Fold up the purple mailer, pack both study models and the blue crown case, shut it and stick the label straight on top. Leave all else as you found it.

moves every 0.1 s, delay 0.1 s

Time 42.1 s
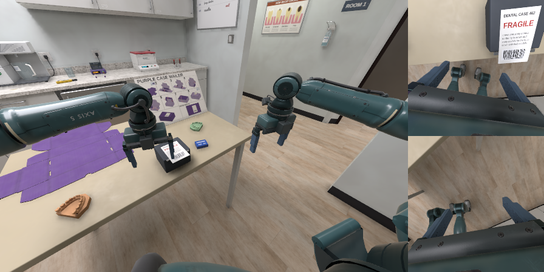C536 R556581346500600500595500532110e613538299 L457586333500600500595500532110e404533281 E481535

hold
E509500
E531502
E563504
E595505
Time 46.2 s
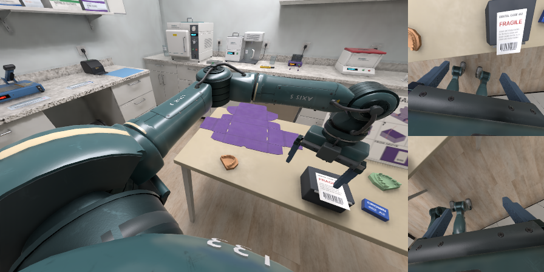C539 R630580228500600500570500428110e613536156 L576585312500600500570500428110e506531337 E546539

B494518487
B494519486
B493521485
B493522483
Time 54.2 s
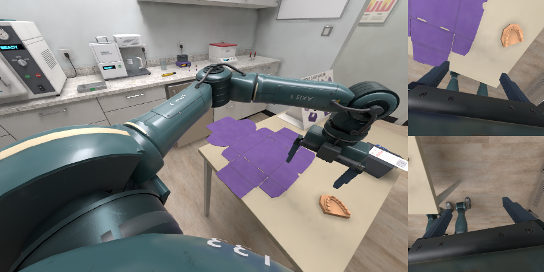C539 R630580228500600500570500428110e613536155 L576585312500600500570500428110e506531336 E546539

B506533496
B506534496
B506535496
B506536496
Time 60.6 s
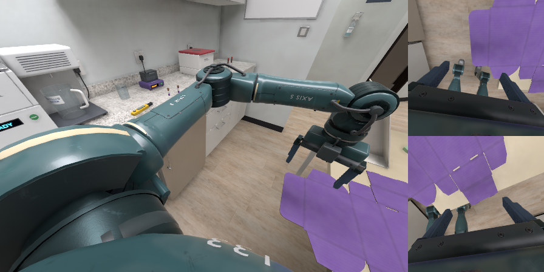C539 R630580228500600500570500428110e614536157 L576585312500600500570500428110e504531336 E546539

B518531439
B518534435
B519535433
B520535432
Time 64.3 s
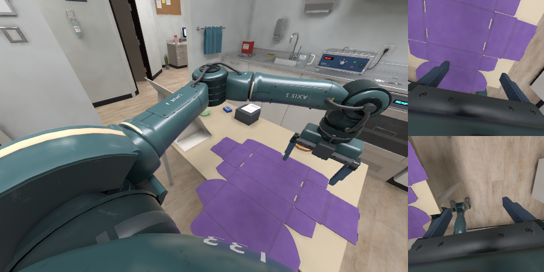C540 R630580234500600500573500432110e615536161 L572584315500600500573500432110e501531338 E543540

E381525
E377526
E390523
E418517
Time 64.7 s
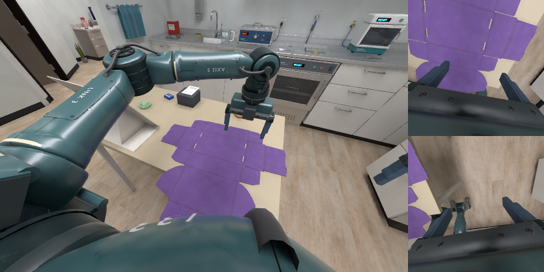C545 R614578293500600500596500472110e633534222 L525582340500600500596500472110e451529328 E516545

hold
hold
hold
hold
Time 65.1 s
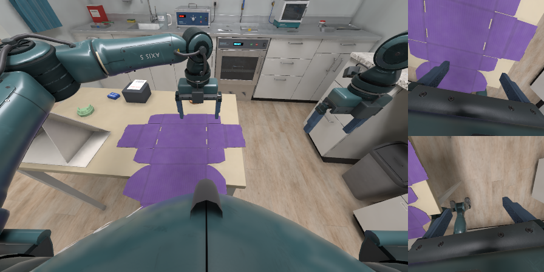C549 R592576323500600500600500499110e630533260 L494581343500600500600500499110e426528311 E500549

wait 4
R499501500
R497502500500499501500
R494504500499497501500
R491505500499496501500
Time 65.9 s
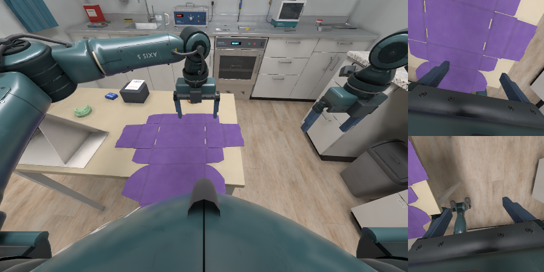C549 R591577323500600500600500501110e630533261 L493581343500600500600500500110e426528311 E500549

R488507500499496502500
R485509499499495503500e498508507
R482511498498494504500e498509507
R480513498498493505500e498508507
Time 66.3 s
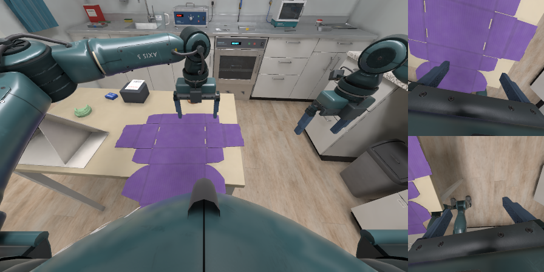C549 R585580323497600499600503507110e629534263 L493581343500600500600500500110e426528311 E500549

R476514497498492506500e497509509
R474515495497492506500e496512509 Le500500500
R472516494497491507500e495514510
R470517492497491509500e495516509
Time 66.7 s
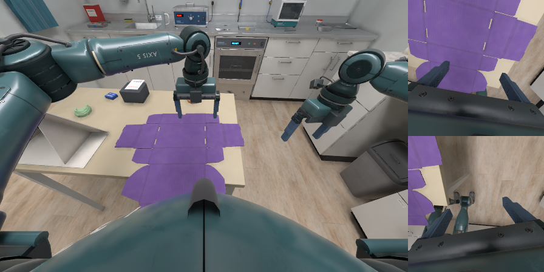C549 R575586322489599494598512519110e627539267 L493581343500600500600500500110e426528311 E500549

R467518490497491510500e495517508
R465517488497491511500e494519508
R464517485497491512500e494523505
R462517483496491513500e494525504
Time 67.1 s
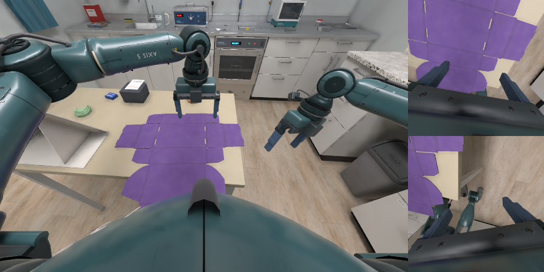C549 R561593318476596487591526531110e625546271 L493581343500600500600500500110e426528311 E500549

R461514481496492514500e493526503
R461513479496493516500e492529500
R461511478496494517500e492530497
R462508477495495517500e491531495
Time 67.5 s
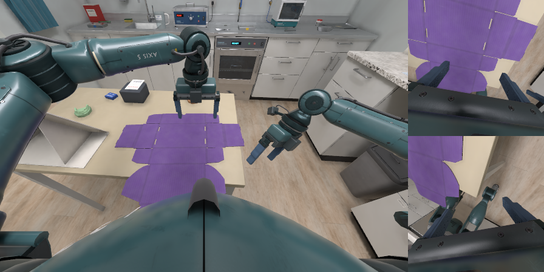C549 R544600309459588477579547540110e622558272 L493581343500600500600500500110e426528311 E500549

R463505476495496518500e491533491
R465503476496497519500e491533486
R468500478495499518500e490532484
R470497479495501518500e490531480
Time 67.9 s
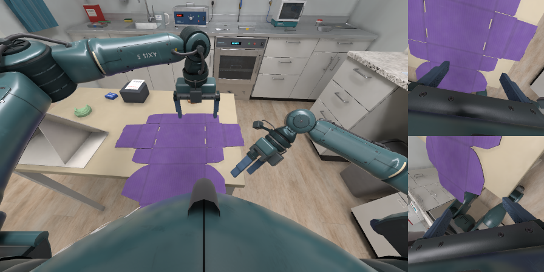C549 R528603299439572468560569541110e618572268 L493581343500600500600500500110e426528311 E500549

R473495480495503519500e490530476
R477494482495504518500e491528473
R481492485495506517500e490526470
R484492488495508517500e489524467
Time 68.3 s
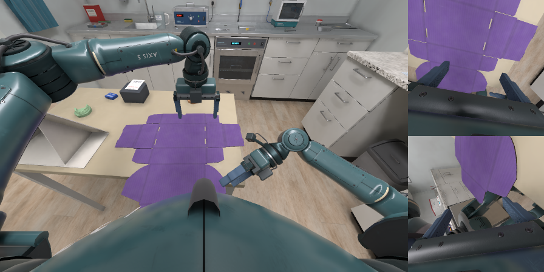C549 R516601290421550465539586534110e613586259 L493581343500600500600500500110e426528311 E500549

R488492490495509516500e489520465
R492492493496509514500e489517465
R495493494496510513500e489514464
R498495496495511511500e490511463
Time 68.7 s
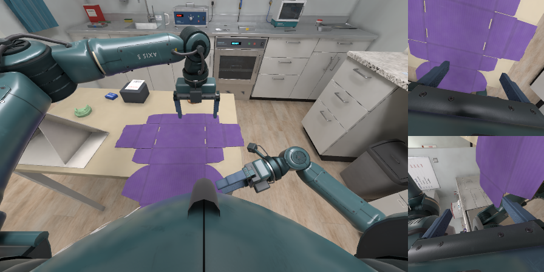C549 R510597286407527474521595523110e609595243 L493581343500600500600500500110e426528311 E500549

R501496498495512510500e490508463
R504497499495512509500e490505464
R506499499496512507500e491502465
R507500500496512506500e491500467
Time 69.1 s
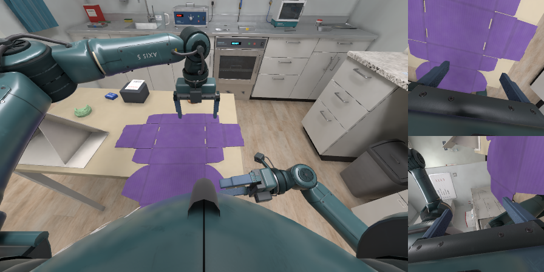C549 R510595285401510489508599514110e604598227 L493581343500600500600500500110e426528311 E500549

R508501500496511505500e491498469
R509502500496510504500e492496471
R510503500496510503500e493495473
R510503500497509502500e494494476
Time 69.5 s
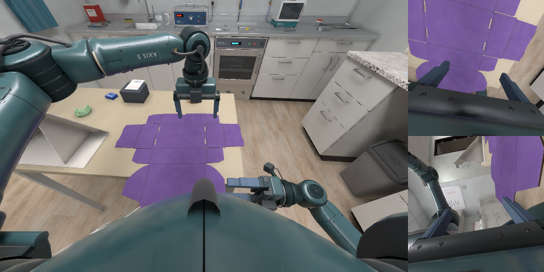C549 R514595285400502506502600507110e601598213 L493581343500600500600500500110e426528311 E500549

R509503499497508501500e494494479
R508503499498507501500
R508503499498506500500
R507503499498505500500
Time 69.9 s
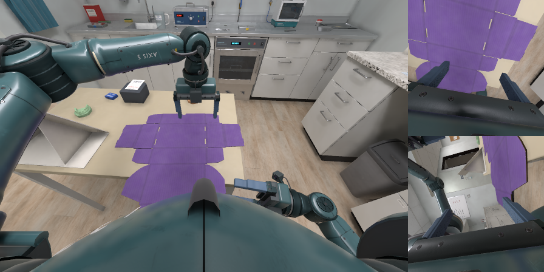C549 R518596284402500518500600503110e598595203 L493581343500600500600500500110e426528311 E500549

R505502500498504500500
R503501500499503500500
R502501500
hold
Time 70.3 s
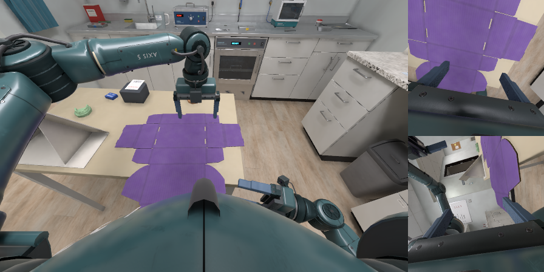C549 R520597284403500524500600500110e597593199 L493581343500600500600500500110e426528311 E500549

R500500500
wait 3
L501501499500500499500
L505502498499499498500
L509504497497497495500e502502501
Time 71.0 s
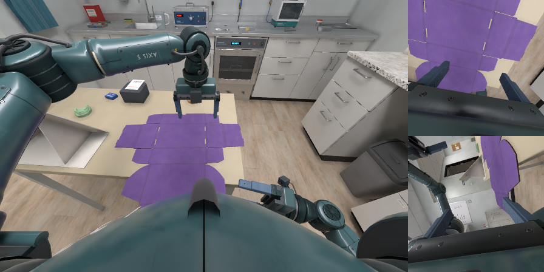C549 R520597284403500525500600500110e597593199 L494581343501600500600499500110e426528311 E500549

L514506495496496492500e499502500
L517507493495494491500e499504500
L521507491494492489500e498506500
L526506490492490486500e498505500
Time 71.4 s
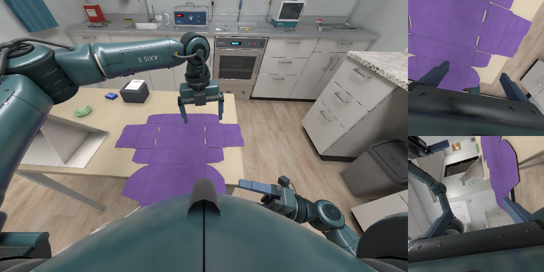C549 R520597284403500525500600500110e597593199 L499584341511599495599489507110e426529311 E500549

L530505489490489484500e498507500
L533504489488486483500e498510500
L536501489486483481500e498509500
L537497491485481480500e498509500
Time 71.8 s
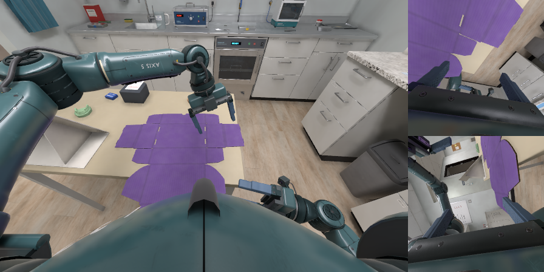C549 R520597284403500525500600500110e597593199 L512586336536592484591469527110e426533311 E500549

L538493495483479479500e498511500
L537488500480477478500e497513500
L535483507478474477500e497512500
L532478516477471477500e496510499
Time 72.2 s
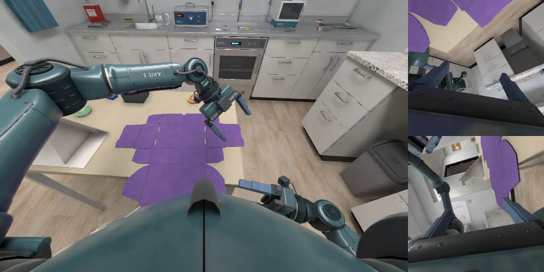C549 R520597284403500525500600500110e597593199 L529583334568571479564457563110e425537312 E500549

L527473526475469476500e497512499
L519470537475468475500e497511499
L509470549475466476500e495508498
L498471558475464478500e496505499
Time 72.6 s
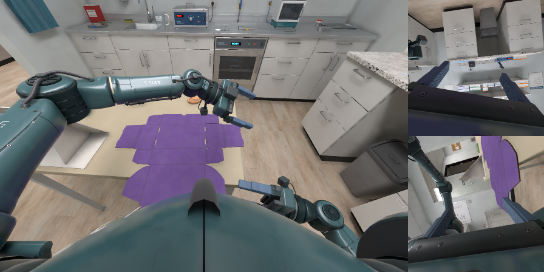C549 R520598284403500525500600500110e597593199 L541573345593536497513473595110e424542311 E500549

L487475562477464480500e496503499
L476482563478464482500
L467491561478465485500
L459500557477465488500e494501498
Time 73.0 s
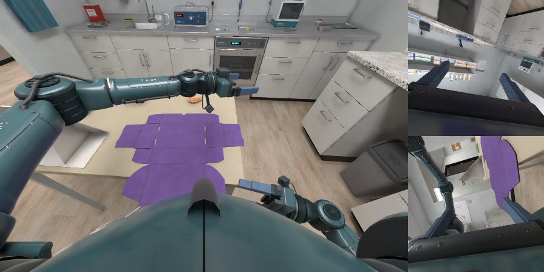C549 R520597284403500525500600500110e597593199 L536562371590514540458513590110e423543311 E500549

L454510550475466490500e496503499
L452521540474468493500e495501498
L450527530473469495500e496499499
L452532518472472497500e496500499
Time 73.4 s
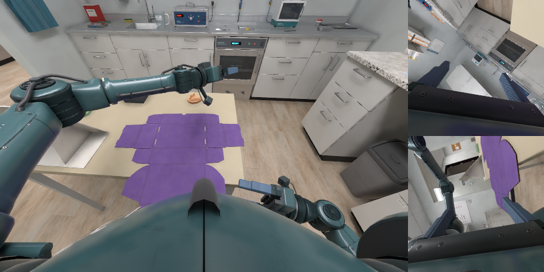C549 R520597284403500525500600500110e597593199 L516566393563525574426548546110e421543310 E500549

L454537508471474498500e497500499
L455540499470476499500e497501499
L456541490469476499500e497500499
L458539483469477498500
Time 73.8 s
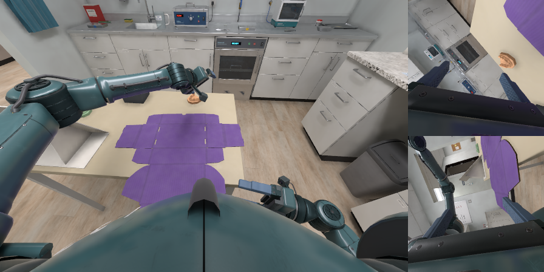C549 R520597284403500525500600500110e597593199 L495582397533557575420559490110e419544310 E500549

L459537479469476497500
L460535476470475497500
L459532475471472497500
L459527475473471497500e497503499
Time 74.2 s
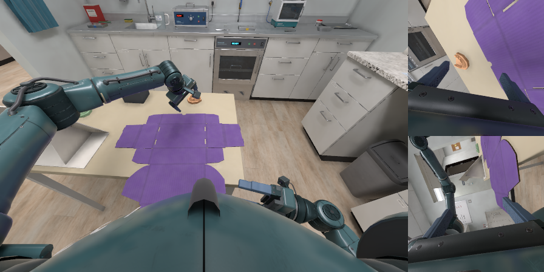C549 R520597284403500525500600500110e597593199 L477599388512586549436545437110e417545309 E500549

L462522477476471497500e497501499
L465518480480472498500e496503498
L471515482484476499500e497504499
L477511485486480499500
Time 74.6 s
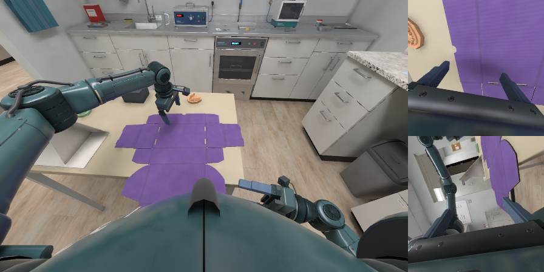C549 R520597284403500525500600500110e597593199 L460609378502598518474518405110e415546308 E500549

L483507489490484499500
L488505492493489500500
L493503495496494501500
L498501498498497500500
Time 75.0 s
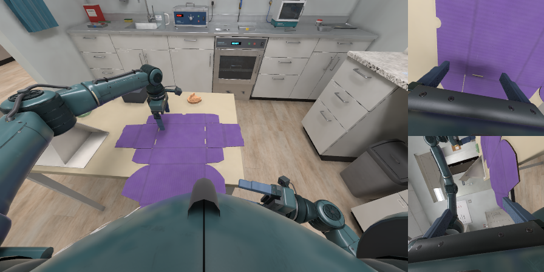C549 R520597284403500525500600500110e597593199 L452612372500600502499502400110e414548307 E500549

hold
hold
R499506499500500500486 L500502500500501500485
R497512498500500501472 L500504499500501501471
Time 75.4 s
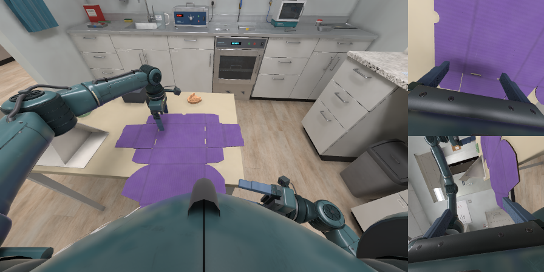C549 R520597284403500525500600500110e597593199 L451613372500600500502500400110e414548307 E500549

R497515498 L500505499
R497515499500500500469 L500505499500500500467
R497515499 L500505500
R497514499500500500473 L500505500500500500471
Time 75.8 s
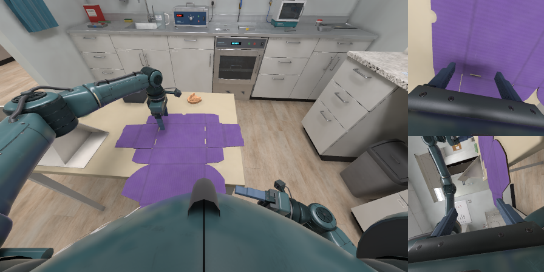C549 R519603284403499525499600500081e594594198 L451615371500600500501500400081e414549307 E500549

R496515498 L500506499
R496517498500499500478 L500508499501500500477
R494521499 L500512499
R490525500499500500493 L500517500
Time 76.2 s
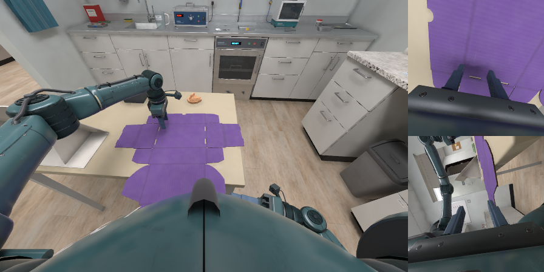C549 R518610283403499524499600500045e591596198 L451617371500600500501500400045e414551307 E500549

R482526503 L499521500
R473523506500500499496 L500521500
R467514508 L500514500
R465505509500500499496
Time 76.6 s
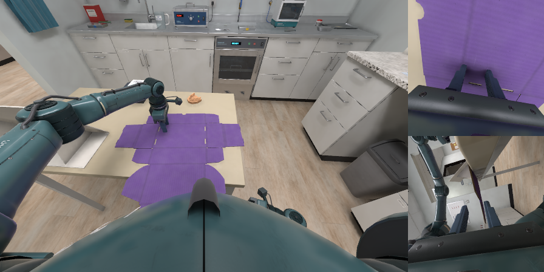C549 R510621285403499524499600500034e585602202 L451624372500600501501501400041e415554307 E500549

R463500510 L500513499
R465499510
R479500506
hold
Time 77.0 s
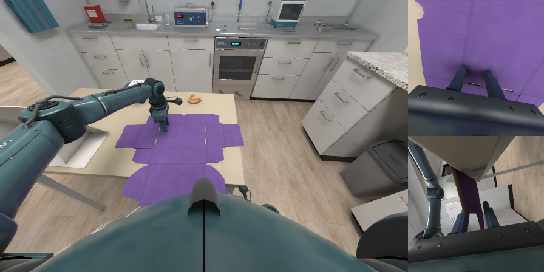C549 R494622289403500525500600500030e577607208 L451624372500600500501500400040e416554308 E500549

R497500502499499500470 L501513499
L501513499500500500500
hold
R497499502500498501500
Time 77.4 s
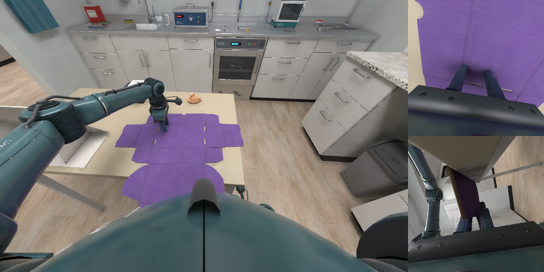C549 R493622289403500526500600500012e576607208 L451624372499600500501500400040e416554308 E500549

hold
hold
hold
hold
R498501502504498500500
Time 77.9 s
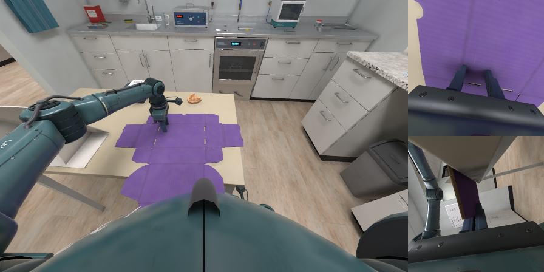C549 R493622289403500526500600501002e576607207 L451624372499600500501500400040e416554308 E500549

R498502502508498500500
R497500504509498500500
R497496506509498501500
R498485510508498501500
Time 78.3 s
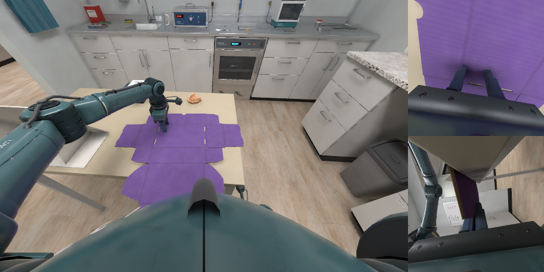C549 R493623290403497526500600510003e574608207 L451624372499600500501500400040e416554308 E500549

R498475515
R498468522500499501500
R497464527496500501500
R497463531493500502500
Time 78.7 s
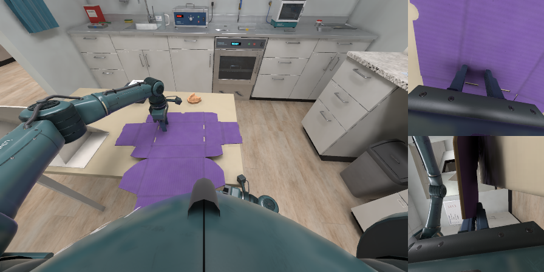C549 R493613294403499524501600509006e577609211 L450624373499600501501501400038e416554308 E500549

R500502500500500500500 L499502502500500500500
hold
L499502500501500500497
R500496499
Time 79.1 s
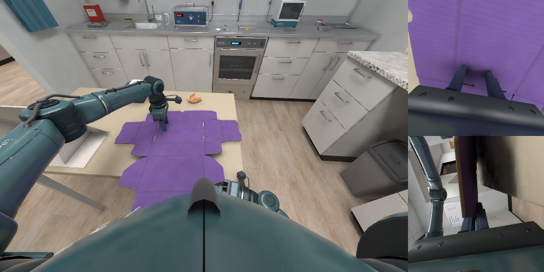C549 R493612295403501525503600506005e579609214 L451623372499600500501500400041e417554308 E500549

hold
hold
R501495506498499502500
R501491514493499502500
R500489520490500501500
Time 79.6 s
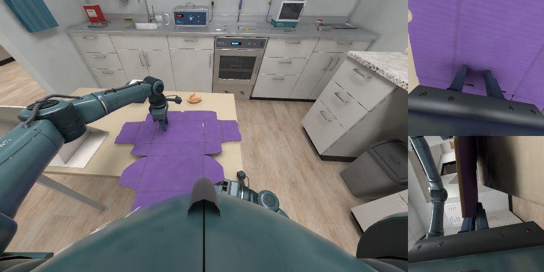C549 R493612296403501524502600503005e579609215 L450623372499600500501500400038e416554308 E500549

R499488523489501501500
R499489523489501501500
R499489524489502501500
R500489524489502502500
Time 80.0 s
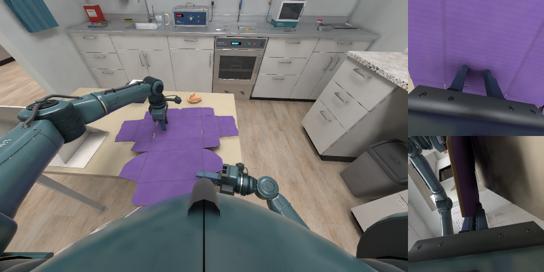C549 R493608304403506522503599484003e581611226 L450623373499600501501501400037e416554307 E500549

R500489524489502501500
R500489524488502501500 L501502499
R500490523488502501500
R500490523488502501500
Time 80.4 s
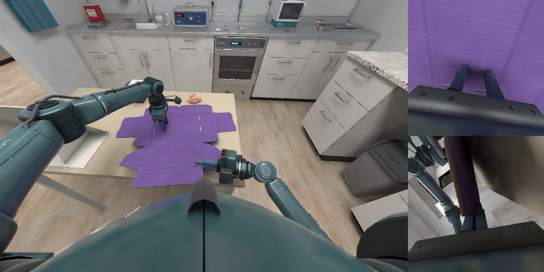C549 R493603313403510520503594465003e581611237 L450624373499600501501501400038e416554307 E500549

R500491522488502501500e494500521
R500491523487502501500e494499521
R500491522486502501500e495498522
R500491522486502501500
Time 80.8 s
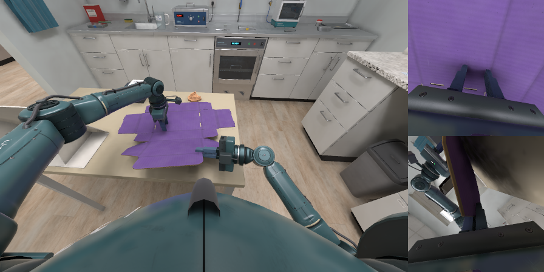C549 R492599322403514518503586449003e580611248 L450624373499600501501501400037e416554307 E500549

R500492524486503501500
R500493525486503501500
R500493524487503501500
R499492524487504501500
